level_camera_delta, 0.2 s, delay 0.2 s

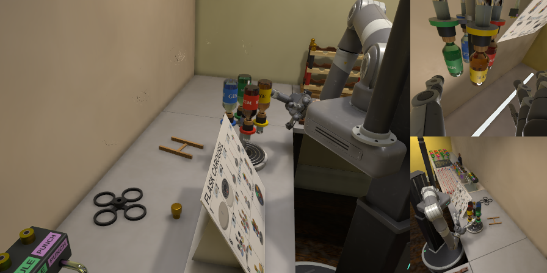R 272 410 1096, -81 -41 -41, 45 1 -89, 152, tips 0 -90 177, 30 120 161, 0 90 178, -30 122 159. Base. Camera 660, 2 47 88, 100 -3 0

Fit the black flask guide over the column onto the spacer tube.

R510490505501500499484t500510499i500505496m500487500r500502498 B500500500
